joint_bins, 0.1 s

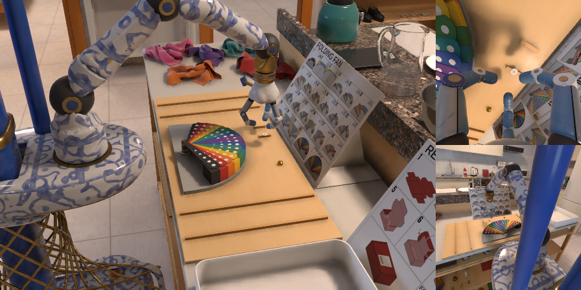R joints -3 43 5 82 -4 56 11, 594 60 859, -1 0 -100, 100 -3 -1, 40, tips 0 -28 132, 25 14 133, -24 14 133. Torso joints 482. Base. Camera 216 -1170 1573, 16 84 -52, 98 -20 -2

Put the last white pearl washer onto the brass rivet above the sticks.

127 131 128 125 128 128 129 72 128 128 128 128 128 128 128 128 128 128 128 128 128
